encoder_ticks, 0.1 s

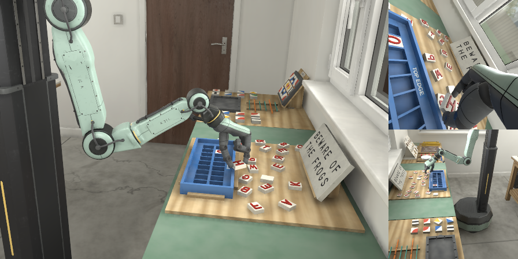R joints -23 4 116 -1 -75 -23, 568 205 90, 24 -17 -96, 76 65 8, 23, tips 20 28 149, 20 86 150, 8 54 76, -13 51 68. Torso joints 639. Base. Camera 721 -967 614, -24 91 -33, 96 27 3
1786,2094,3363,2036,1189,1790,23,20,28,149,20,86,150,8,54,76,-13,51,68,639,0,0,2048

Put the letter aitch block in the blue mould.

1721,2011,3449,1881,1160,2001,7,21,37,147,21,76,149,8,54,76,-13,51,68,639,0,0,2048
